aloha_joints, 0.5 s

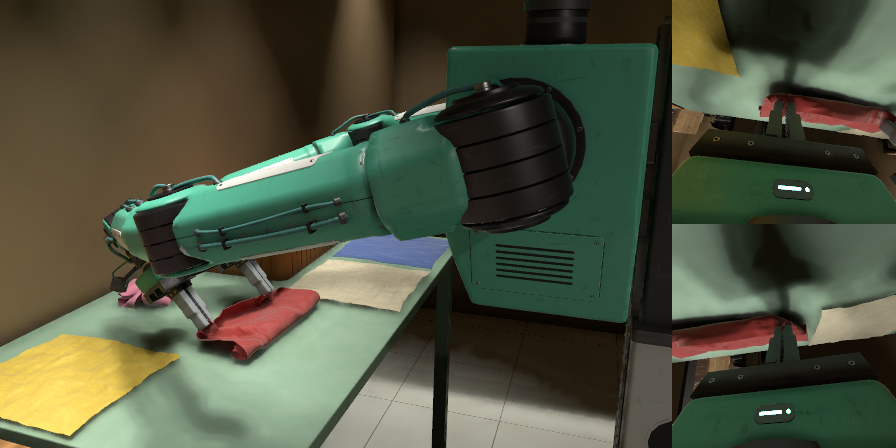R joints 77 27 -97 64 -70 105 -143, 583 -214 39, -65 0 -76, 1 -100 -1, 2. L joints 73 -3 -88 39 105 -109 45, 600 -24 43, -65 -1 -76, 1 -100 0, 6. Torso joints 633. Base. Camera -11 852 489, 37 -89 -26, -92 -38 -1
[1.279, -0.048, -1.530, 0.683, 1.833, -1.896, 0.788, 0.06, 1.346, 0.479, -1.699, 1.125, -1.224, 1.839, -2.493, 0.02, 0.633, 0.000, 0.000, 0.000]

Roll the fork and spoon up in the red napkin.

[1.265, -0.085, -1.542, 0.590, 1.798, -1.878, 0.733, 0.04, 1.324, 0.427, -1.708, 1.016, -1.228, 1.862, -2.538, 0.06, 0.633, 0.000, 0.000, 0.000]
